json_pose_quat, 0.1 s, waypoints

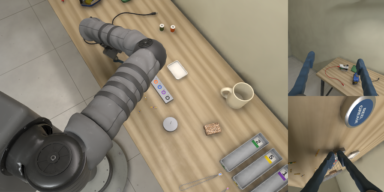R 520 -135 827, 14 -70 -70, 96 -8 28, 8. L 395 533 1270, 100 4 -7, 3 -100 -5, 124. Camera 82 -417 1685, 34 20 -92, 48 -88 -1
{"right": {"position": [0.520, -0.135, 0.827], "rotation": [0.345, 0.714, 0.582, -0.181], "gripper": 0.008}, "left": {"position": [0.395, 0.533, 1.270], "rotation": [0.029, -0.731, 0.004, -0.681], "gripper": 0.124}}

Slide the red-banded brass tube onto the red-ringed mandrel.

{"right": {"position": [0.521, -0.136, 0.824], "rotation": [0.345, 0.713, 0.582, -0.181], "gripper": 0.009}, "left": {"position": [0.395, 0.532, 1.270]}}
